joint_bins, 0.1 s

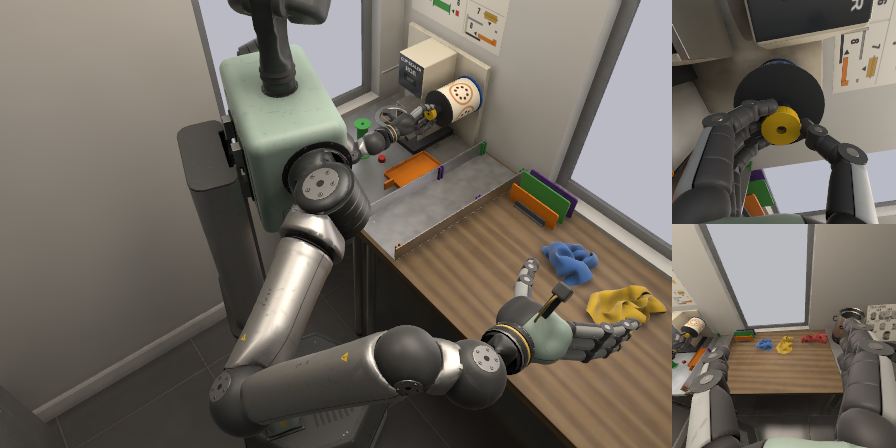R joints 110 136 -67 118 -58 41 171, 321 -552 673, 90 32 -29, 33 -94 -3, 126, tips 0 -75 145, 23 74 147, 0 74 147, -23 74 147. L joints 18 46 -72 73 67 -16 -133, 616 442 218, 96 27 5, 2 -24 97, 36, tips 0 24 144, 23 -16 144, 0 -30 147, -23 -18 145. Torso joints 941. Base. Camera -100 -846 1317, 18 64 -75, 95 -32 -4

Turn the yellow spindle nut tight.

128 128 128 128 128 128 128 255 128 128 128 128 128 128 128 128 128 128 128 128 130 128 124 127 130 126 105 43 128 128 128 128 128 128 128 128 128 128 128 128 128 128 128 128
